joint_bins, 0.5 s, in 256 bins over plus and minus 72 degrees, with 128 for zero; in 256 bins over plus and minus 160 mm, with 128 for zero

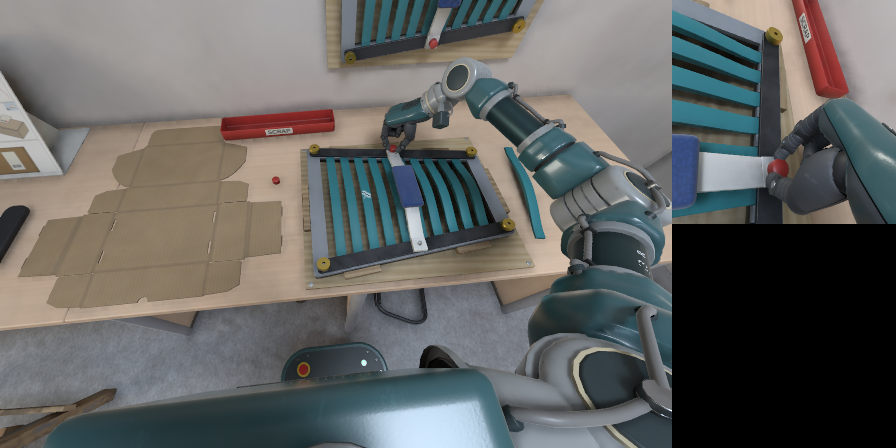R joints 63 49 -60 76 95 -65 -43, 617 -213 48, -1 0 -100, 50 87 0, 4, tips 16 33 124, 17 60 125, 6 44 65, -10 41 58, -21 41 52. Torso joints 600. Base. Head -6 60. Camera 120 -10 535, 49 -5 -87, -10 -100 0

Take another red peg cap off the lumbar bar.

129 128 128 129 128 127 129 0 128 128 128 128 128 128 128 129 126 128 130 127 128 129 127 128 128 128 128 128 128
